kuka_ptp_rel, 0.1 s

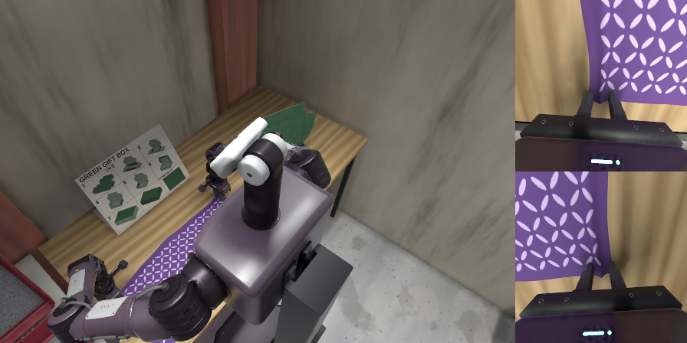R joints 53 31 -84 45 -57 -12 9, 521 -295 794, 0 0 -100, 100 0 0, 27. L joints 57 36 -97 58 -53 -9 20, 493 292 794, 0 0 -100, -100 0 0, 27. Torso joints 887. Base. Camera -177 302 2073, 40 -50 -77, -77 -64 1

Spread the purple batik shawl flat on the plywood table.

R: PTP_REL {A1 -0.12, A2 0.30, A3 0.07, A4 0.47, A5 0.14, A6 -0.08, A7 0.10}
R: GRIP(25.7)
L: PTP_REL {A1 -0.05, A2 0.17, A3 0.04, A4 0.26, A5 0.17, A6 -0.03, A7 0.02}
L: GRIP(24.0)
